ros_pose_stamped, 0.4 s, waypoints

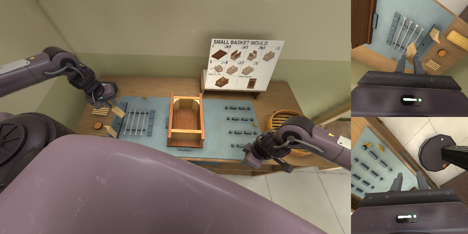R 362 -206 205, 0 -1 -100, -97 26 0, 38. L 326 469 278, 16 -4 -99, -70 70 -14, 21. Base. Head 25 60. Camera 112 29 823, 45 20 -87, 42 -91 0
right_pose: {position: {x: 0.3615, y: -0.2061, z: 0.2051}, orientation: {x: 0.608, y: -0.794, z: 0.003, w: 0.005}}
right_gripper: {position: 0.0378}
left_pose: {position: {x: 0.3255, y: 0.4694, z: 0.2777}, orientation: {x: -0.381, y: 0.921, z: -0.048, w: 0.068}}
left_gripper: {position: 0.0210}
base: {forward: 0.0000, left: 0.0000, turn_left: 0.000}
head: {pan: 0.429, tilt: 1.055}

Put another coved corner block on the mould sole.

right_pose: {position: {x: 0.3631, y: -0.2061, z: 0.2044}, orientation: {x: 0.608, y: -0.794, z: 0.002, w: 0.005}}
left_pose: {position: {x: 0.3792, y: 0.3152, z: 0.3023}, orientation: {x: -0.153, y: 0.984, z: -0.037, w: 0.080}}
left_gripper: {position: 0.0000}
base: {forward: 0.0000, left: 0.0001, turn_left: 0.000}
head: {pan: 0.427, tilt: 1.056}
